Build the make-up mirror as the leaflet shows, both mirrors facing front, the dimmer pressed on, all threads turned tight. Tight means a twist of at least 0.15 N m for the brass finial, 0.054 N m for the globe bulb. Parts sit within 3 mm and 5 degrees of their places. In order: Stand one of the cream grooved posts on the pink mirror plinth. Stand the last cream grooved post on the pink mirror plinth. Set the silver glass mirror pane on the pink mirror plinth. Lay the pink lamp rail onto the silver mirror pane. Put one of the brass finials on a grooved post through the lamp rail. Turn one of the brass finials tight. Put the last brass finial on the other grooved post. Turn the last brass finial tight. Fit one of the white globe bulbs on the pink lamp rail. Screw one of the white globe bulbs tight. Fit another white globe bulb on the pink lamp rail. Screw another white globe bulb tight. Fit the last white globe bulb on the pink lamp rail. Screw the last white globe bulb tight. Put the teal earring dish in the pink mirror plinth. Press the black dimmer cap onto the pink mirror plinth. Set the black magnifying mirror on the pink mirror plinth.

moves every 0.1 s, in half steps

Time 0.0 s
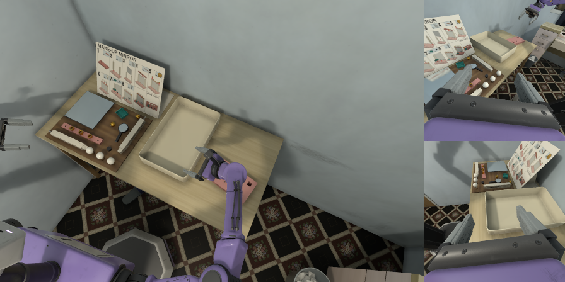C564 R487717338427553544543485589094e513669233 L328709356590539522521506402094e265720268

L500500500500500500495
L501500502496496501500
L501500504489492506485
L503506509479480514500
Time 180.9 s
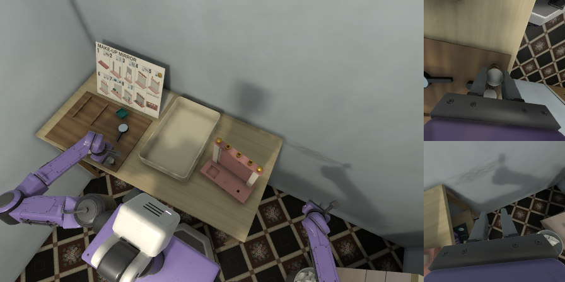C564 R626752306544571555578501437030e591692195 L384774356501600501460501408034e344701284

L520408514510476490500
L531388522514464485500
L547372533518450478500
L560368544519440473500
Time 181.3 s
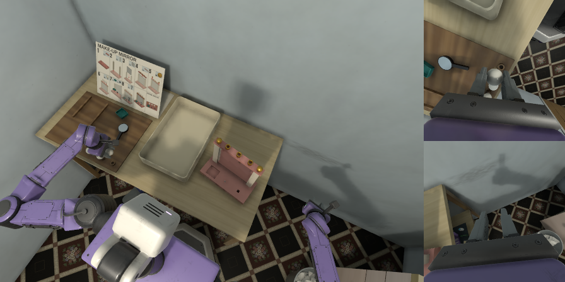C564 R626752306544571555578501437030e591692195 L389754361509599511483512402034e344702281

L574368553519434469500
L584372558517434465500
L595378561516434463500
L604386561514434460500
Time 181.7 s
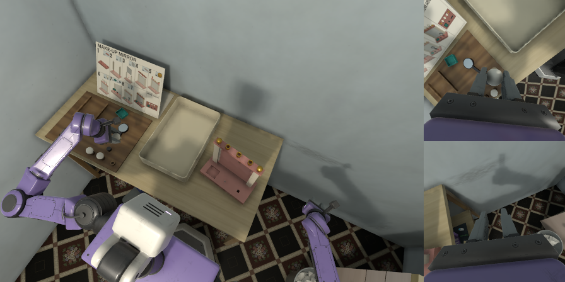C564 R626752306544571555578501437030e591692195 L404732370522594527526521406034e346707289

L614392559510432457500
L621398555507432455500
L628406547503434452500
L635414539499434450500
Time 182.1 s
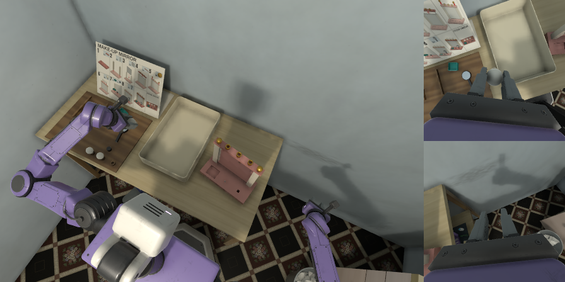C564 R626752306544571555578501437030e591692195 L425715380532585541565512425034e349704306

L639422527495436450500
L645428516490436450500
L649436503487436450500
L652444492483436450500
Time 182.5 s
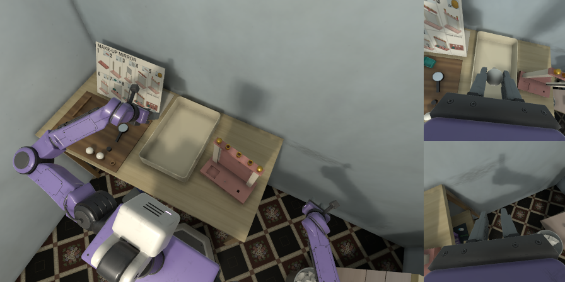C564 R626752306544571555578500437030e591692195 L450702382538578550589485456034e355689322

L655456481479438450500
L655462474475438452500
L655472465472438454500
L654480459467438459500
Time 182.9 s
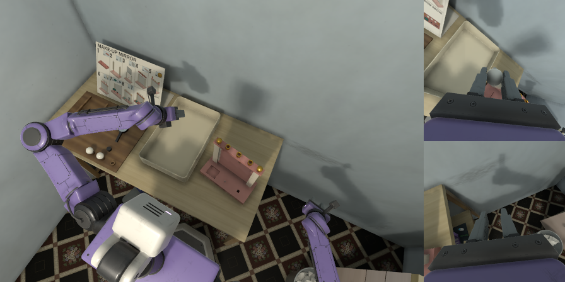C564 R626752306544571555578500437030e591692195 L477696377539575553590456496034e370669334

L652488453464438461500
L652494448460436463500
L649502443458434466500
L648508437453432469500
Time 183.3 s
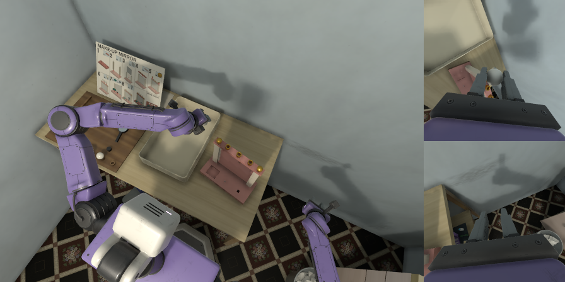C564 R626752306544571555578501437030e591692195 L499695370536579550575444535034e396655342

L643516432451428475500
L640524427449422479500
L634532424445416485500
L626536422443412489500
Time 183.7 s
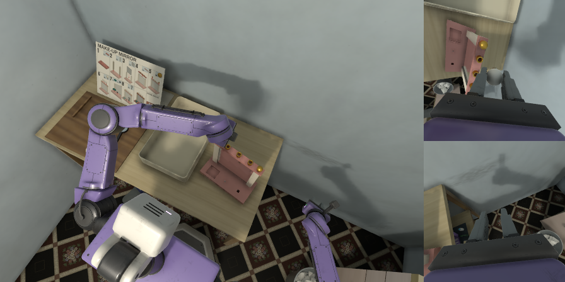C564 R626752306544571555578501437030e591692195 L524698358526589538541454579034e426652343

L615540423444410495500
L601544427445408501500
L584546436449410508500
L566546446456416511500
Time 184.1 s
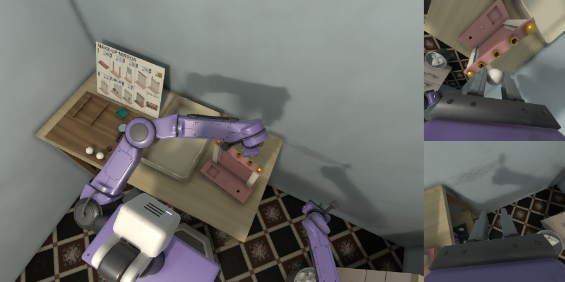C564 R626752306544571555578501437030e591692195 L542705345510598517490484598034e453658336

L547544462466432513500
L531538473475450509500
L515528487485472506500
L504522495
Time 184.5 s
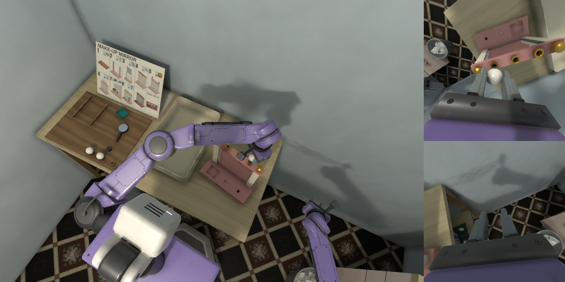C564 R626752306544571555578501437030e591692195 L549712339500600500456500590034e466665329

L500514500498496501500
L500510500
L500504500
hold
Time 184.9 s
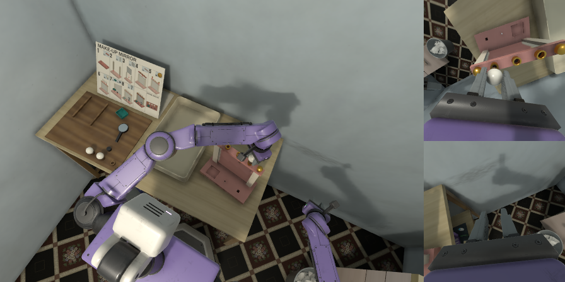C564 R626752306544571555578501437030e591692195 L549714339500600500456500590034e466666329

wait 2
L497500499500496500500
L497504499500488500500
L496508498500484500500e495514512
L499510498500486500500e495534516
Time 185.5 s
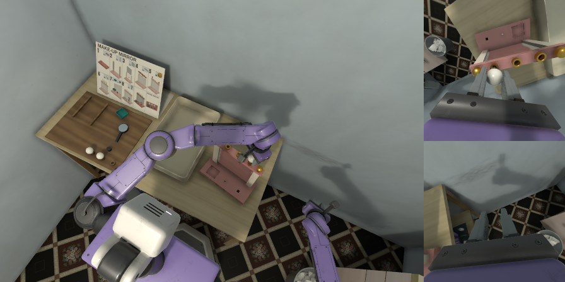C564 R626752306544571555578501437030e591692195 L549715339500600500451500587034e466667330

L499512498499490498500e500546521
L500512500499490498500e501548518
L498512501500490500500e502544512
L500512500500492500500e502540508
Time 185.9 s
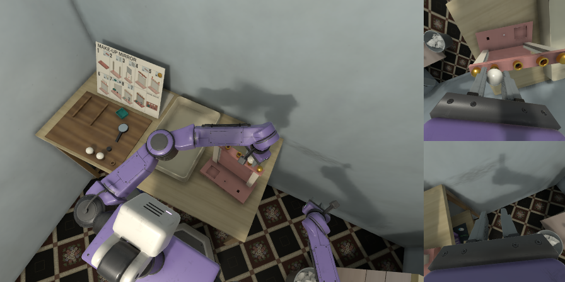C564 R626752306544571555578501437030e591692195 L549717339500600500445500584034e466674333

L500510500500494500500e505530504
L500506500500496500500e501518502
hold
hold
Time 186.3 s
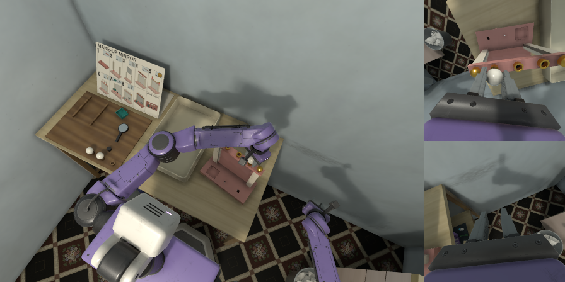C564 R626752306544571555578501437030e591692195 L549718339500600500443500582034e466678333

hold
hold
L500502500500546500500
L500504500500590500500
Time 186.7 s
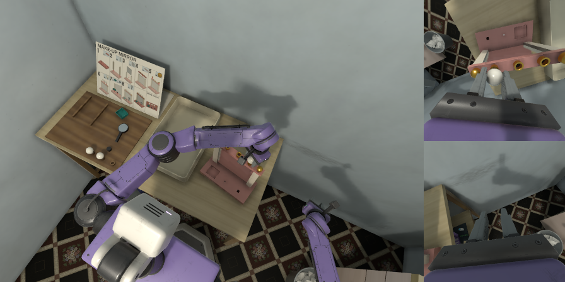C564 R626752306544571555578501437030e591692195 L549718339500600500454500589034e466678333

L500504500500626500500
L498504501500634500500
L498504501501636502500
L498504501501634502500
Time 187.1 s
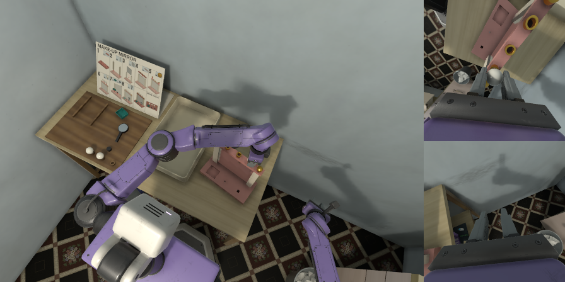C564 R626752305544571555578501437030e591692195 L549718339500600500532500595034e466676333

L498504501500634500500
L498504501500634500500
L498504501500636500500
L498504501500636500500
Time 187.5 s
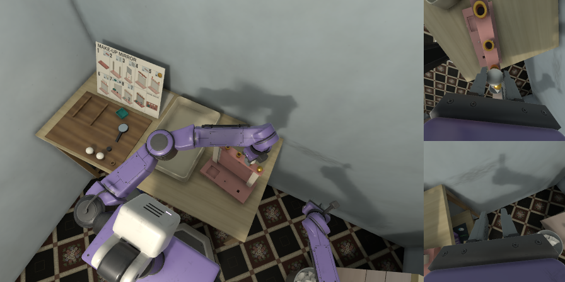C564 R626752305544571555578501437030e591692195 L549718339500600500586500551034e466674333

L498504501500634500500
L499504503500634500500
L501504502501634502500
L501504502500636500500
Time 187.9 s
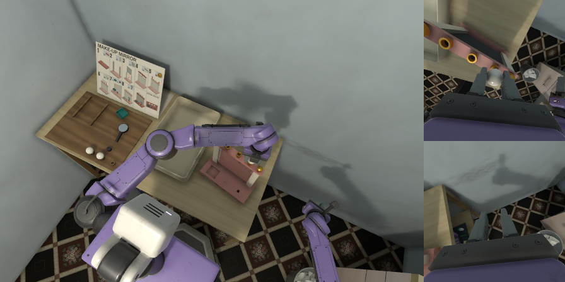C564 R626752305544571555578501437030e591692195 L549718339500600500593500463034e466672332

L500504500500636500500
L498504501500636500500
L500502500500634500500
L500502500500634500500
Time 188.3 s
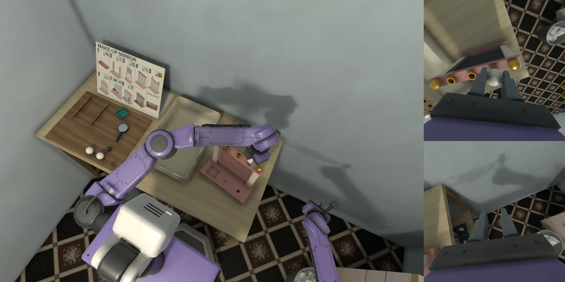C564 R626752306544571555578501437030e591692195 L549718339500600500546500411034e465670332

L500502500500634500500
L500502500500634500500
L500502500500634500500
L500502500500634500500
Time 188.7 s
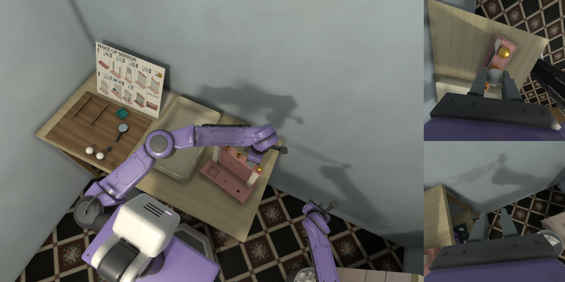C564 R626752306544571555578501437030e591692195 L549718339500600500457500410034e465669331

L500502500500634500500
L500502500500634500500
L500502500500634500500
L500502500500634500500
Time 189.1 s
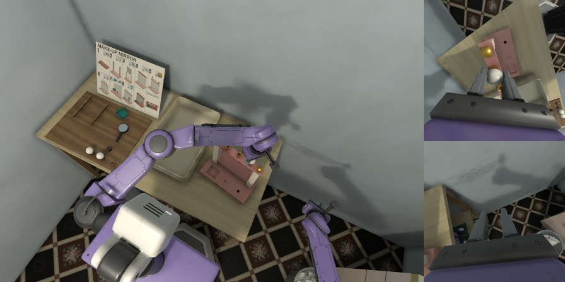C564 R626752306544571555578501437030e591692195 L549718339500600500408500460034e465668331

L500502500500634500500
L500504500500634500500
L500502500500634500500
L500502500500626500500
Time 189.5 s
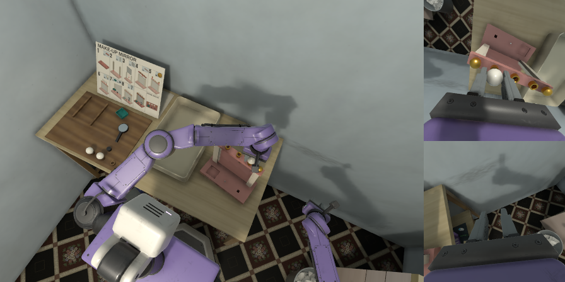C564 R626752306544571555578501437030e591692195 L549718339501600500412500548034e465667331

L500502500500590500500
hold
hold
hold
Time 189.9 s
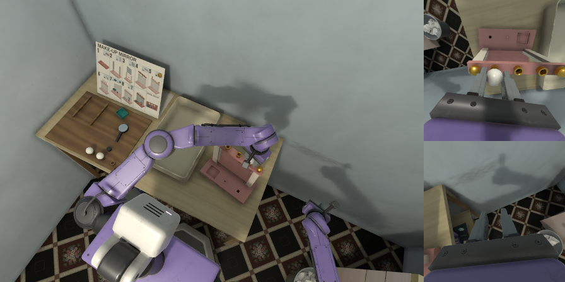C564 R626752306544571555578501437030e591692195 L549718339501600500430500572034e465667330

hold
L498502501500500500509
hold
hold
L500500500
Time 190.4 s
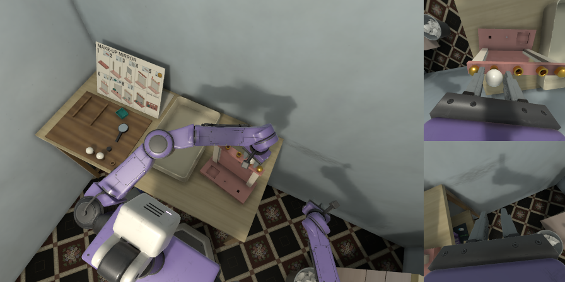C564 R626752306544571555578501437030e591692195 L549719339501600500431500572043e465667331

L500500500500476500500
L500500500500434500500
L500500500500396500500
L500500500500376500500
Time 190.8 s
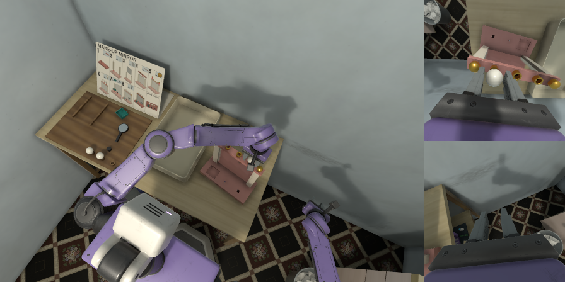C564 R626752306544571555578501437030e591692195 L549719339500600500412500547043e465667331

L500500500500372500500
L500500500500370500500
L499500498500370500500
L500498500499372498500
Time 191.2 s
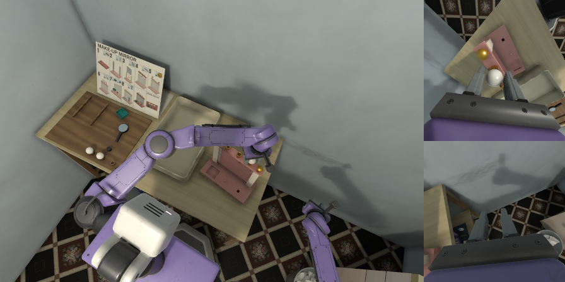C564 R626752306544571555578501437030e591692195 L549719339500600500404500471043e465668330

L498498501499372498500
L498500501500372500500
L498500501500370500500
L500500500500372500500
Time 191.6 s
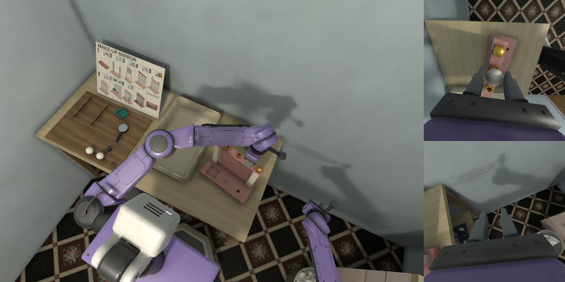C564 R626752306544571555578501437030e591692195 L549719339500600500453500412043e465669331

L500500500500372500500
L499500498500372500500
L500500500500370500500
L500500500502370499500e501514506
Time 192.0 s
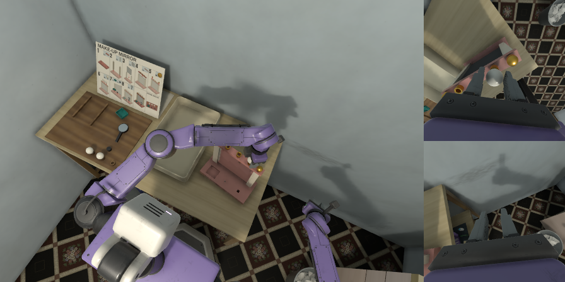C564 R626752306544571555578501437030e591692195 L549719339500600500519500402043e465670331

L500500500500372500500
L500500500500372500500
L500500500500394500500
L499500498500436500500
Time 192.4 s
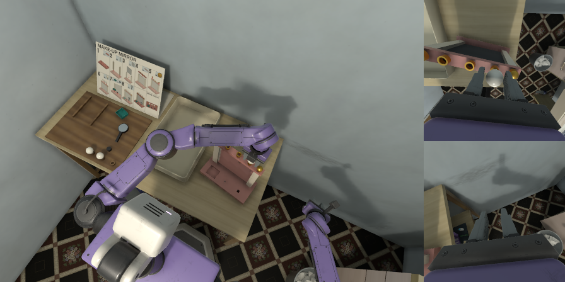C564 R626752306544571555578501437030e591692195 L549719339500600500587500450043e465672332

hold
hold
L500500500500500500489
hold
